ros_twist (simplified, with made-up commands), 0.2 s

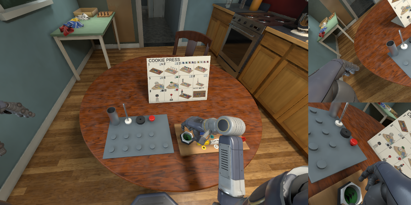R 409 -205 824, 0 4 -100, 86 51 2, 35, tips 15 13 124, 15 81 125, 6 44 74, -10 41 63, -22 40 58. L 322 370 1082, 0 0 -100, -100 0 0, 96, tips 15 12 123, 21 -106 124, 4 -106 125, -13 -107 122, -28 -104 102. Base. Camera 111 -5 1390, 68 -6 -73, -8 -100 0

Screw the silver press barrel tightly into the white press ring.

right_twist: {linear: {x: -0.001, y: 0.001, z: 0.034}, angular: {x: 0.00, y: 0.00, z: 0.00}}
right_gripper: {position: 0.035}
right_thumb: {thumb_x: 0.000, thumb_y: 0.000, thumb_z: 0.000}
right_index: {index_x: 0.000, index_y: 0.000, index_z: 0.000}
right_middle: {middle_x: 0.000, middle_y: -0.001, middle_z: 0.005}
right_ring: {ring_x: 0.000, ring_y: 0.000, ring_z: 0.005}
right_little: {little_x: 0.002, little_y: 0.000, little_z: 0.005}
left_twist: {linear: {x: 0.000, y: 0.000, z: 0.000}, angular: {x: 0.00, y: 0.00, z: 0.00}}
left_gripper: {position: 0.096}
left_thumb: {thumb_x: 0.000, thumb_y: 0.000, thumb_z: 0.000}
left_index: {index_x: 0.000, index_y: 0.000, index_z: 0.000}
left_middle: {middle_x: 0.000, middle_y: 0.000, middle_z: 0.000}
left_ring: {ring_x: 0.000, ring_y: 0.000, ring_z: 0.000}
left_little: {little_x: 0.000, little_y: 0.000, little_z: 0.000}
cmd_vel: {linear: {x: 0.000, y: 0.000}, angular: {z: 0.00}}
